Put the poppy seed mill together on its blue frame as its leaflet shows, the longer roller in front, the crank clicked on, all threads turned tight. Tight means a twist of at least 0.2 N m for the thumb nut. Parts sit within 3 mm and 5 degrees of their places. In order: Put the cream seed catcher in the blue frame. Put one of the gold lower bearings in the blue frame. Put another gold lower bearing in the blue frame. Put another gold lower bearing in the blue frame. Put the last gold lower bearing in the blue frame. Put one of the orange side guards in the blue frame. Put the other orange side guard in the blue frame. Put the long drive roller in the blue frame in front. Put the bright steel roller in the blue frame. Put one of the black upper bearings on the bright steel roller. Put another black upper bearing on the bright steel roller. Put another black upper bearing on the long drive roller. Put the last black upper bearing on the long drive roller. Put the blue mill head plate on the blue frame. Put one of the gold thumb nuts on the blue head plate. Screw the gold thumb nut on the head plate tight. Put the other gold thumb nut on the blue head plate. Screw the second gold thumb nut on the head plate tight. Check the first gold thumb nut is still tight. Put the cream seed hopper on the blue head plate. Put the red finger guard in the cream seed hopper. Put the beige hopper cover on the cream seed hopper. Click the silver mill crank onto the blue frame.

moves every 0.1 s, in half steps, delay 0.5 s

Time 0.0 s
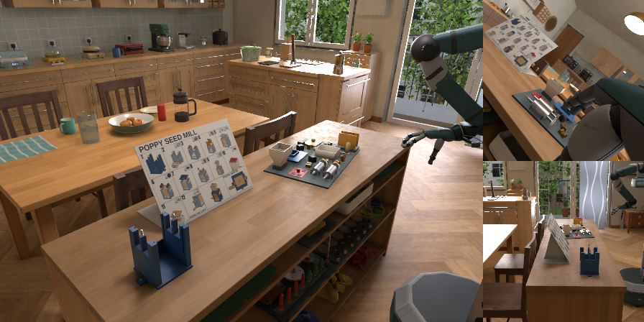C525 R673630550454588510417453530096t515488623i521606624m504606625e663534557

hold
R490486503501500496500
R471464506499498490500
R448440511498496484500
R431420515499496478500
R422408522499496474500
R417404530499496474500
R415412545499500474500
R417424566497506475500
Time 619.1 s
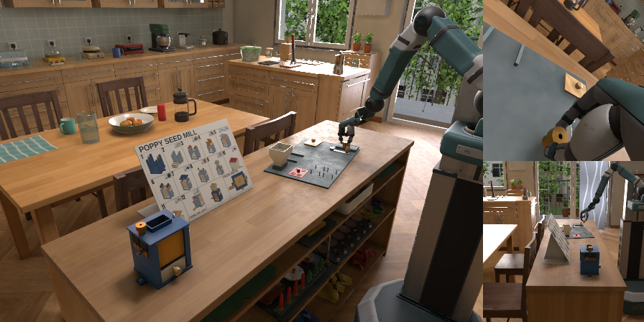C525 R622640613501600501447500585009t515529624i516564625m507544567e659512556

R407476409498472500500
R404492405500472500500
R402498402500472500500
R402500402498472500500
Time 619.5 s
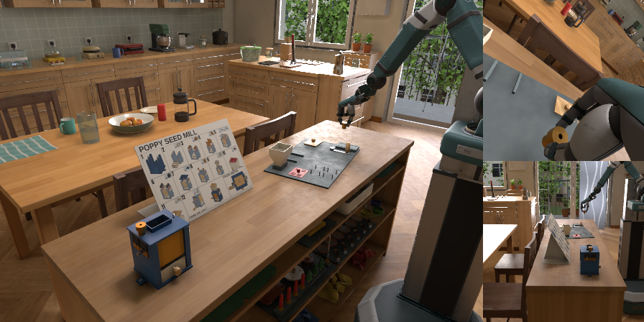C525 R615616606501600502441499581009t515529624i516564625m507544564e665496540

R402502400498472500500
R400500400500472502500
R402500400500474502500
R402502398500474502500
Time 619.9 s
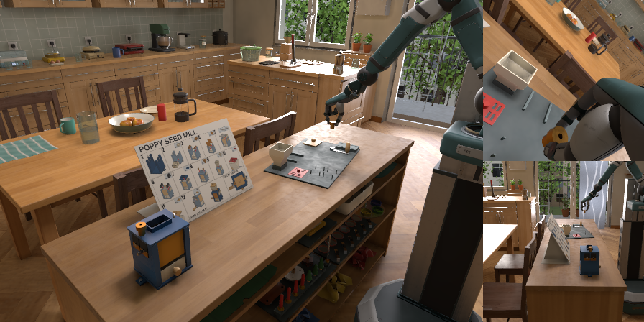C525 R596612587501600502426500567010t515530624i516564625m507545563e661492530

R402500398500474500500
R404500401500476500500
R409500407500478502500
R418502415500482502500
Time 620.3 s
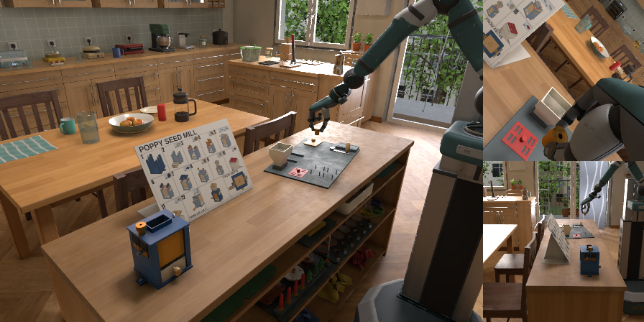C525 R575612567501600502413500550010t515530624i516564625m507545562e653494524

R436502433500486502500
R456500452500490500500
R477500473
hold
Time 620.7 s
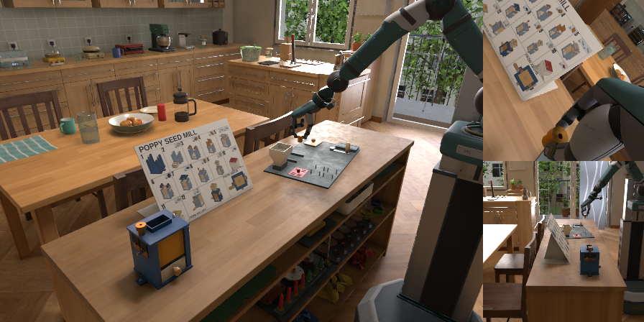C525 R555612547501600502405500533010t515530624i516564625m507545562e644498517

R499500496500500502500
hold
hold
hold
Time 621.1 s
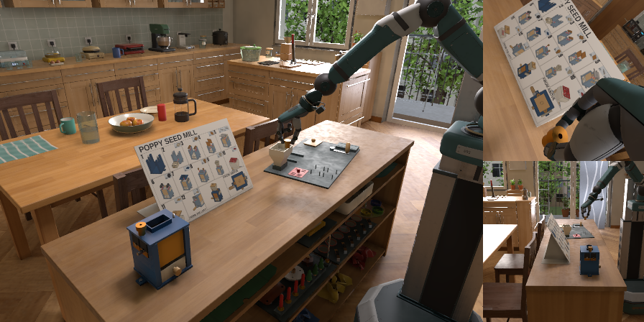C525 R543612535501600502403501523010t515530624i516564625m507545562e637502513

hold
B502500500
B507500500
B515500499
B523500498
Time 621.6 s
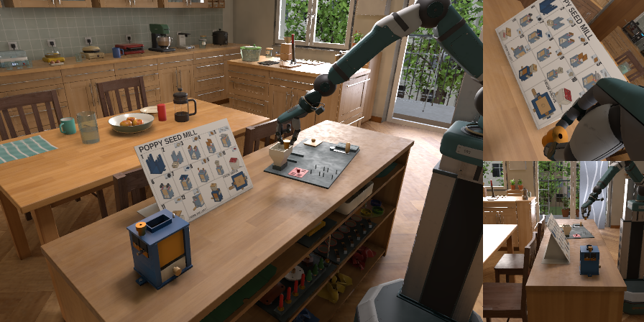C525 R543612534500600502403500523010t515530624i516564625m507545562e637503512

B531500498
B538500497
B545500497
B551500496
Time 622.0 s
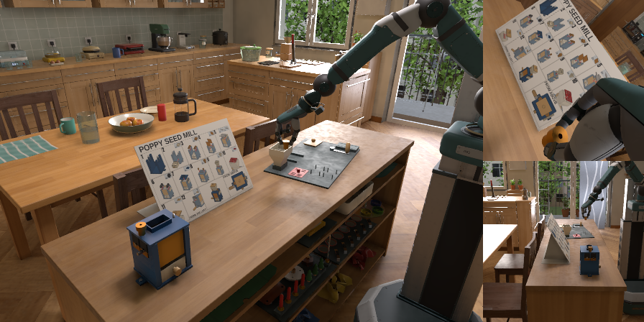C525 R541612532500600502403500523010t515530624i516564625m507545562e636503511

B556500496
B561500495
B564500495
B567499495
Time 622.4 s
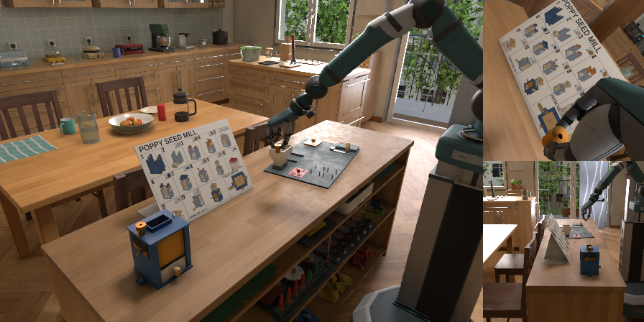C525 R532612522500600502403500524010t515530624i516564625m507545562e627503502

B569499495
B570500497
B570500497
B569500495
